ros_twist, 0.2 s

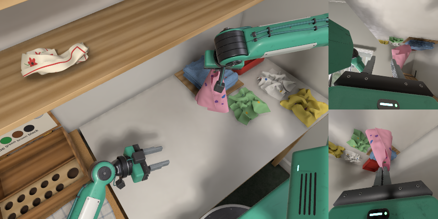R 529 -146 381, 42 -32 -85, 61 79 0, 3. L 436 155 209, -13 -92 -36, 99 -13 0, 47. Base. Camera 134 279 938, 52 -26 -81, -53 -84 -7

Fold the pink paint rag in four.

right_twist: {linear: {x: 0.000, y: 0.000, z: 0.000}, angular: {x: 0.00, y: 0.00, z: 0.00}}
right_gripper: {position: 0.000}
left_twist: {linear: {x: -0.010, y: -0.106, z: 0.001}, angular: {x: -0.05, y: -0.03, z: 0.60}}
left_gripper: {position: 0.047}
cmd_vel: {linear: {x: 0.000, y: 0.000}, angular: {z: 0.00}}
